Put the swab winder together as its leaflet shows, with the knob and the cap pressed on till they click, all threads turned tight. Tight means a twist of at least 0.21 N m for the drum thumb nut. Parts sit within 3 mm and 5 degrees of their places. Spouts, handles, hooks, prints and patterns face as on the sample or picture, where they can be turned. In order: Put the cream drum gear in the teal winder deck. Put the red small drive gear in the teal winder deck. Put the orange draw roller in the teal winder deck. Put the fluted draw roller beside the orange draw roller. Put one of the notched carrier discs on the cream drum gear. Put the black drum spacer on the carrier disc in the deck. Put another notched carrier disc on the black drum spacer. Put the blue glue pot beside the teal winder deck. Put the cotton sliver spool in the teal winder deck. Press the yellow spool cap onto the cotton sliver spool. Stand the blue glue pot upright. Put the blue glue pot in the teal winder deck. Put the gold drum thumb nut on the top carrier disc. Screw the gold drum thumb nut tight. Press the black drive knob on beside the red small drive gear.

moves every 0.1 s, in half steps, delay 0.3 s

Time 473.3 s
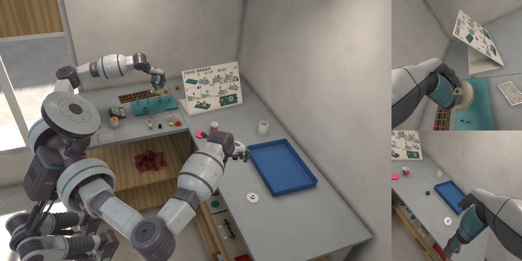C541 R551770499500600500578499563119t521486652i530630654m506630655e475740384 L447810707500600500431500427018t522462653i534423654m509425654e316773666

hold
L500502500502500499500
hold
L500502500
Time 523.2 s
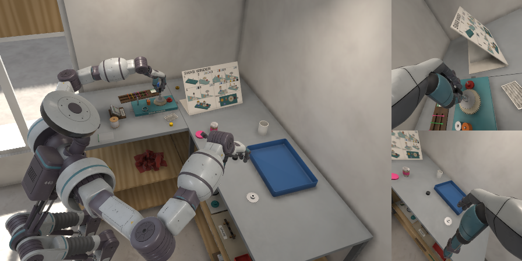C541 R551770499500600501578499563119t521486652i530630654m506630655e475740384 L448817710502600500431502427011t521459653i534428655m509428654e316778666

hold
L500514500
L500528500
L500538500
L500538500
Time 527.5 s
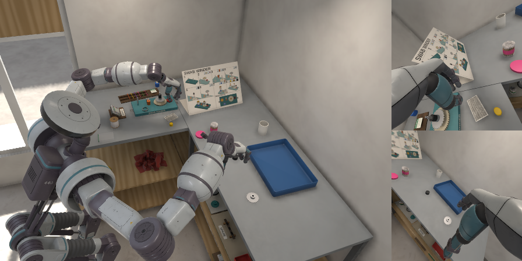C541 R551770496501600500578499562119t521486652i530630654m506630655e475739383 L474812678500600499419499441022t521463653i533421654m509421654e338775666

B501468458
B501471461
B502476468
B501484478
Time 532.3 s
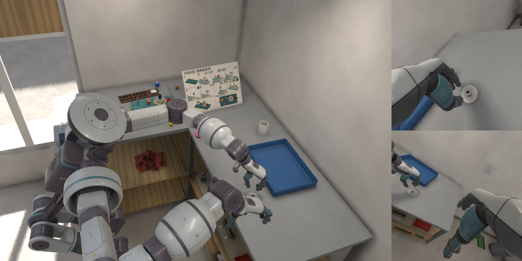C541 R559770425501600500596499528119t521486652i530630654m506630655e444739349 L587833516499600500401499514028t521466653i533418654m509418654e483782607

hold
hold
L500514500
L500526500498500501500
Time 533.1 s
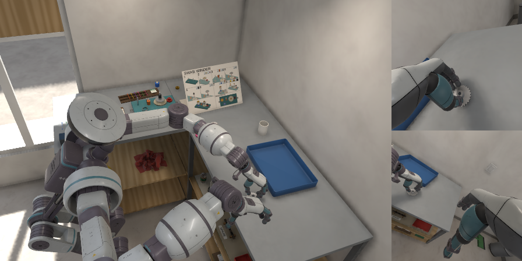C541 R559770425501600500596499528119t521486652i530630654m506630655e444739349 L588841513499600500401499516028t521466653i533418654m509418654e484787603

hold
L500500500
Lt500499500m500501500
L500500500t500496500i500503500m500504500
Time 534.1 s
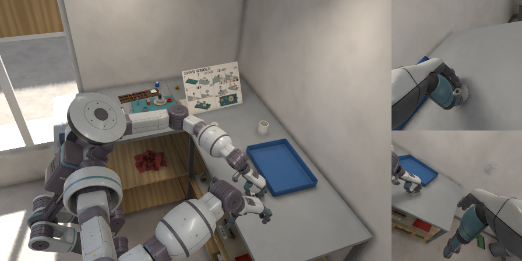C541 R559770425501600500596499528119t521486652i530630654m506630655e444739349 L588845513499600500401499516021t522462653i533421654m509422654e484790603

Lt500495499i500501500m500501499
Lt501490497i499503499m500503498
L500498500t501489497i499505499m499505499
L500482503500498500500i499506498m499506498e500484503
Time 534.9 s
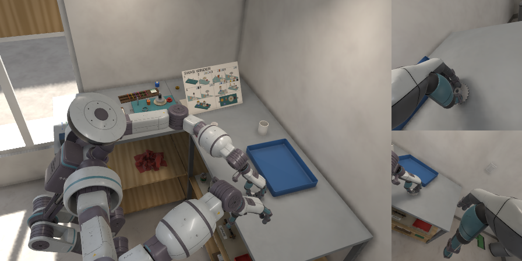C541 R559770425500600500596499528119t521486652i530630654m506630655e444739349 L588844513499600500401499515015t522459653i533422654m509425654e484789603

L442464585500488500500e455480582
L440470589501488502500e449484584
L438468590501488502500e445484583
L435474590500488503500e441486581
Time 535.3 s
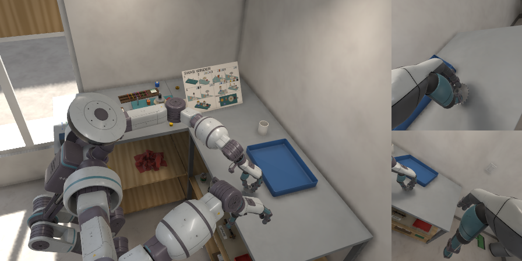C541 R559770425501600501596499528119t521486652i530630654m506630655e444740349 L581834522500600500401500510014t522459653i533423654m508426654e479783614

L435474590500488503500e439484575
L436476591500488503500e436486571
L436478591501488502500e434488568
L436480591501488502500e430488566
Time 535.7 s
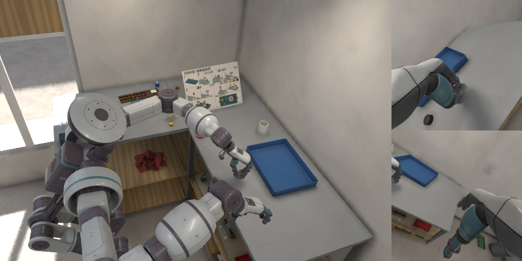C541 R559770425501600501596499528119t521486652i530630654m506630655e444740349 L568828541500600500400500501014t522459653i533423654m508426654e468780631

L436480591501488502500e426490564
L436480591500488503500e423492561
L435482593500488503500e418496560
L435480593501488502500e417492553
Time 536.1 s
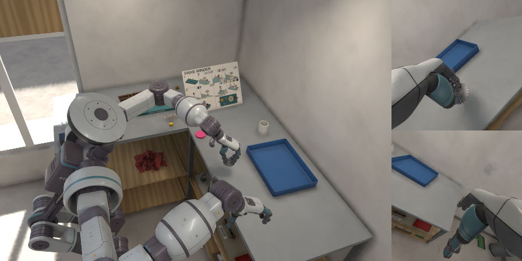C541 R559770425501600501596499528119t521486652i530630654m506630655e444740349 L555824559500600500400500493014t522459653i533423654m508426654e453778646

L435482590501488502500e415490550
L436484591501488502500e412490547
L436486591500488503500t499491497m500504499
L436484591501488502500
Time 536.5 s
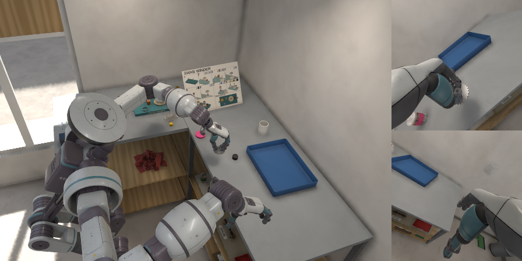C541 R559770425501600501596499528119t521486652i530630654m506630655e444740349 L541820578500600500401500484014t522459653i533423654m508426654e436777658

L436484591500488500500
L436486591500488500500e403498531
L436486591501486502500e405494527
L435486590501488502500e401494523
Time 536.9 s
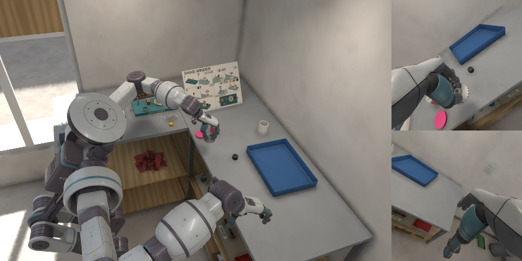C541 R559770425501600501596499528119t521486652i530630654m506630655e444740349 L528816596500600500403499476014t521459653i533423654m508426654e417776668

L436486591500488503500
L436484591500488500500
L435490590501488502500
L436488591501488502500
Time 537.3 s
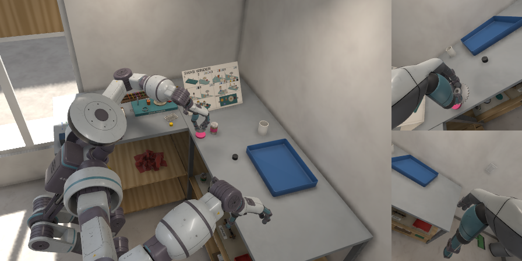C541 R559771425500600501596499528119t521486652i530630654m506630655e444740349 L515814615500600500406500467014t521459652i533423654m508426654e396776673

L436488591500488500500
L436490591500488500500
L436490591501488502500
L436490591501488502500
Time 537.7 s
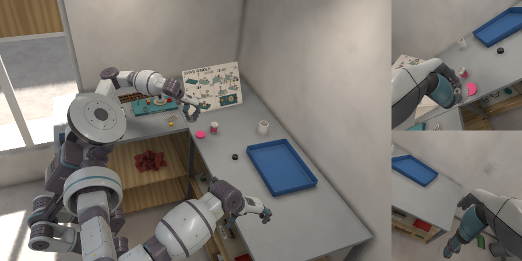C541 R559770425501600501596499528119t521486652i530630654m506630655e444740349 L501811634500600500409500459014t521459652i533423654m508426654e376777675

L436492591500486500500
L436492591500486500500
L436494591501488502500
L436494591501488502500
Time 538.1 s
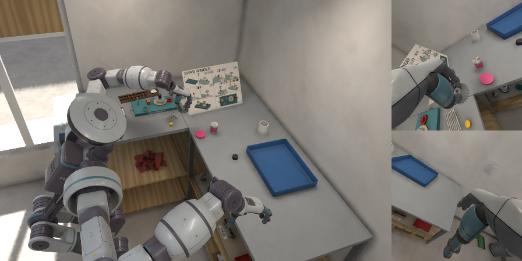C541 R559770425501600501596499528119t521486652i530630654m506630655e444740349 L488809652500600500412500452014t521459652i533423654m508426654e357778674

Re500498500 L436494591500488500500e435508481
L436498591500488500500e438514482
L436498591500488500500
L435502593501488502500
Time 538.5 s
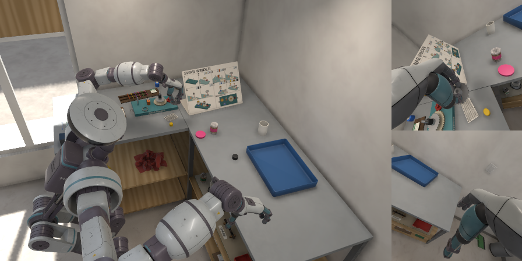C541 R559770425501600501596499528119t521486652i530630654m506630655e444740349 L475807671499600500417499444014t521459652i533423654m508426654e341778671

L436502591503488500500
L438508587503488500500
L441514581500488500500
L453522564500490500500e469506486
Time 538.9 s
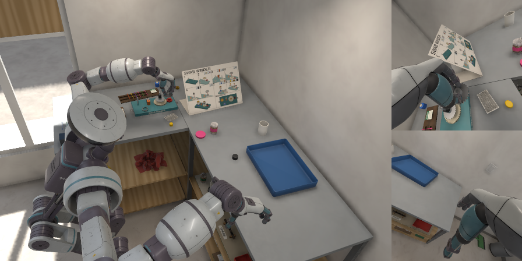C541 R559770425501600500596499528119t521486652i530630654m506630655e444740349 L461807690500600499422499437014t521459652i533423654m508426654e329780667

L468526544500492500500e480508490
L486520521
hold
L502500499503500500500
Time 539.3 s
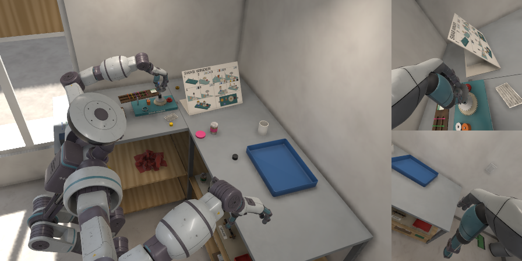C541 R559770425501600500596499528119t521486652i530630654m506630655e444740349 L449810707500600499428499431014t521459652i533423654m508426654e321781663

L500498500
hold
hold
hold
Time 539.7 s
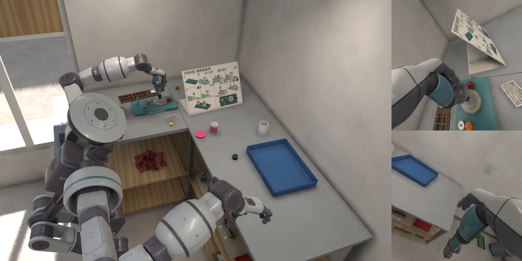C541 R559770425501600500596499528119t521486652i530630654m506630655e444740349 L448812709500600500429499430014t521459652i533423654m508426654e320781662

L502502499499502498500
L500506500499504498500
L498510501500506500500
L498512501498506501500
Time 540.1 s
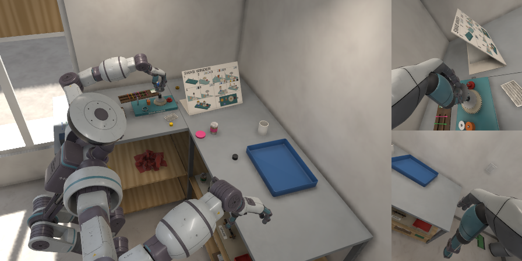C541 R559770425501600500596499528119t521486652i530630654m506630655e444740349 L448812709500600500429500430014t521459652i533423654m508426654e320781662

L500510500
L502510499499502498500
L502510499
L500510500
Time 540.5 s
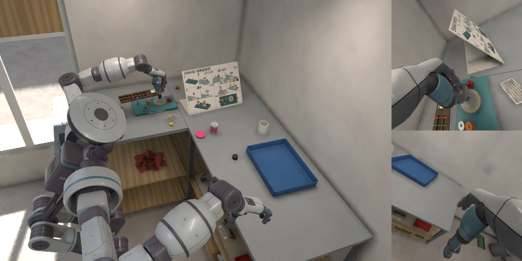C541 R559770425501600500596499528119t521486652i530630654m506630655e444740349 L447814709500600499426499433014t521459652i533423654m508426654e319781662

L500510500
L500512500
L500512500
L500512500
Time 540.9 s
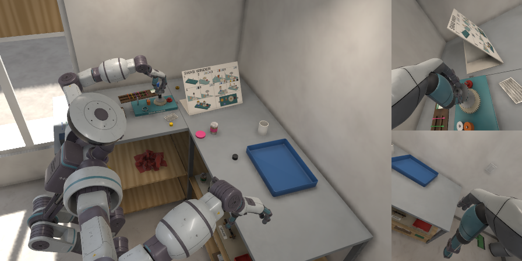C541 R559770425501600500596499528119t521486652i530630654m506630655e444740349 L448816709500600499426499433014t521459652i533423654m508426654e319781662

L500510500
L500510500
L500510500
L500512500
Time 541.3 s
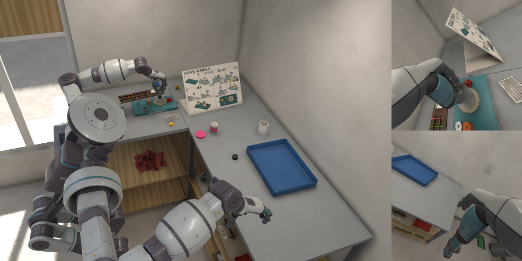C541 R559770425501600500596499528119t521486652i530630654m506630655e444740349 L448819709500600499426499433014t521459652i533423654m508426654e318781661

L500510500
L500510500
L500508500
hold
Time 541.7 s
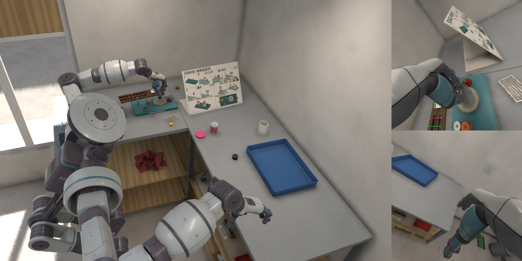C541 R559770425501600500596499528119t521486652i530630654m506630655e444740349 L448821709500600499426499433014t521459652i533423654m508426654e318781661

hold
Lt500493498i500504499
Lt500498500i500501500m500501500
Lt500501500i500499500m500499500
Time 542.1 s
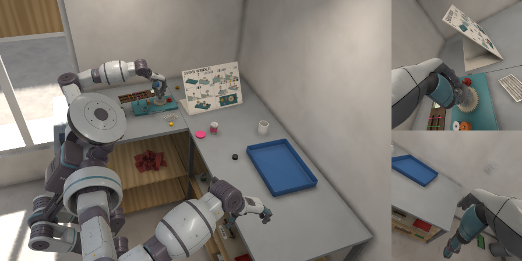C541 R559770425501600500596499528119t521486652i530630654m506630655e444740349 L448822709500600499426500433014t521459652i533423654m508426654e318781661

hold
Lt500501500i500499500m500499500
Li500499500m500499500
Lt500502500i500498500m500498500
Lm500498500
hold
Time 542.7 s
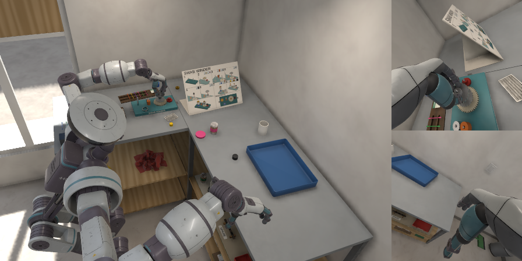C541 R559770425501600500596499528119t521486652i530630654m506630655e444740349 L448822709500600499426499433018t521461653i534421654m508424654e318781661

Li500501500
L500498500t500501500
L502480499i500502500
L500462503t500501500m500499500e508504504
L497456522501500502500t500501500i500500501m500497500e516506508
L492466546502498503500t500502500i500498500m500496500
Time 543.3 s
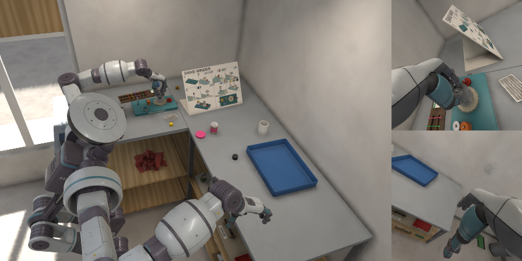C541 R559770425501600500596499528119t521486652i530630654m506630655e444740349 L448822709500600499426499433020t521462653i534421654m509423654e318781661

L489486574504498505500t500506500i500494500m500494500
L485502592506498505500t500507501i500493500m500493500
L484514601506498505500
L485520602506496505500
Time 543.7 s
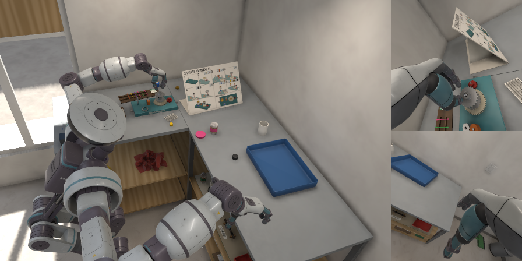C541 R559770425501600500596499528119t521486652i530630654m506630655e444740349 L447814716499600500426499432024t521464653i534420654m509419654e320781662

L485526602505496504500e532504516
L485530599506496505500
L484532601508496504500
L484538598508496504500
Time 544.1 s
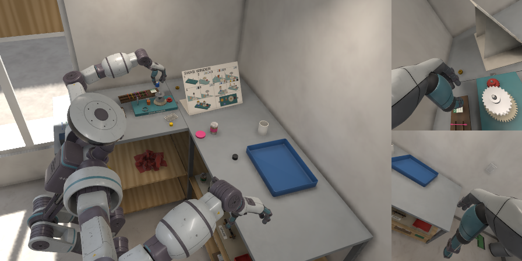C541 R559770425501600500596499528119t521486652i530630654m506630655e444740349 L443817736495600503428499431036t521470654i534414655m509413654e325780665

L485542592506496505500
L488544583506498505500
L490544563505498504500
L493540543507498502500
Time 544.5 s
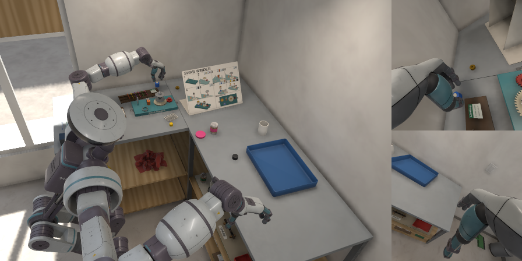C541 R559770425501600500596499528119t521486652i530630654m506630655e444739349 L440824757492599506429499429037t521470654i534414655m509413654e332780668

L497524520
L499508506
hold
hold
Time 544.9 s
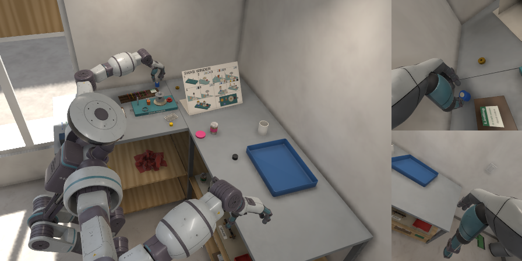C541 R559770425501600500596499528119t521486652i530630654m506630655e444739349 L437832769489599509431499428037t521470654i534414655m509413654e339780670

L500514500
L498526501497500500500
L498534501
L500534500
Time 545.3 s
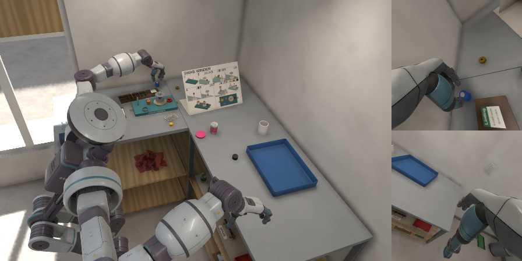C541 R559770425501600500596499528119t521486652i530630654m506630655e444739349 L437833769489599510430500428037t521470654i534414655m509413654e339780670

L500532500
L500528500
hold
L500506500
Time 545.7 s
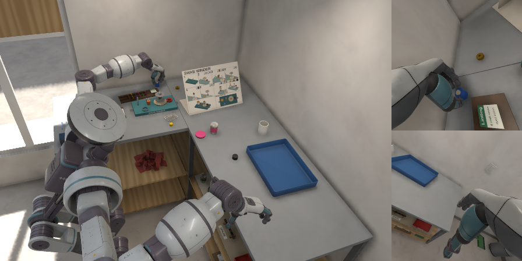C541 R559770425501600500596499528119t521486652i530630654m506630655e444739349 L437840769489599509430499428037t521470654i534414655m509413654e339780670

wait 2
Lt501493500i500503500m500503500
Lt501492500i500505500m500505500
Lt500493500i500505500
Lt500497500i500505500m501505500
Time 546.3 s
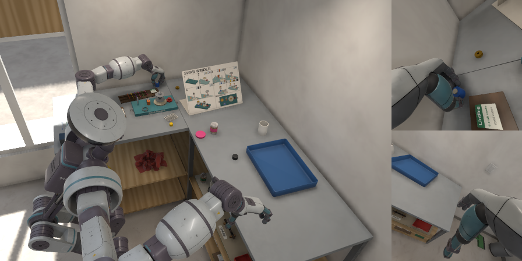C541 R559770425501600500596499528119t521486652i530630654m506630655e444739349 L437842769489599509431499428037t521470654i534414655m509413654e339780670

Lt500500499i500500499m501501500
Lt501494498i500502499m500501499
Lt501488497i499504499m499502499
Lt501486497i499506499m499505498
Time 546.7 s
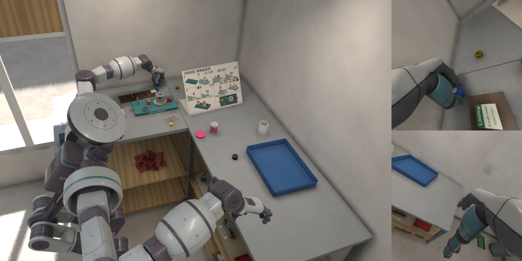C541 R559770425501600500596499528119t521486652i530630654m506630655e444739349 L437842769490599509431499428027t521465654i534418655m509418655e339780670

L500490500
L500472500i499507498
L498450491502496499500t501489497
L495436474502492499500e476502495
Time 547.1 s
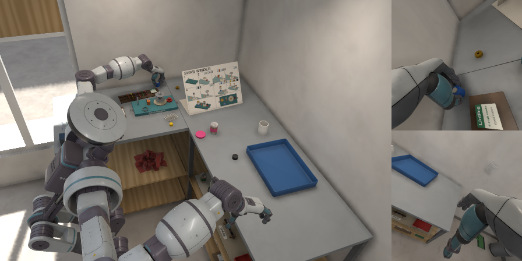C541 R559770425501600500596499528119t521486652i530630654m506630655e444739349 L437842769490599509431499428025t521463653i534417655m509417654e339780670

L493434448500488500500e463504488
L489442423500486500500e448504482
L485456405501484502500
L483468395501482502500
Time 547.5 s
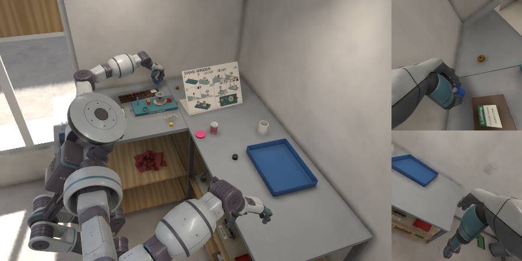C541 R559770425500600500596499528119t521486652i530630654m506630655e444740349 L437834767490599509433500426025t521463653i534418655m509418654e337780669

L485478391498482501500
L483484389498484501500e453502478
L485490391498484501500e456508478
L483494389497484500500
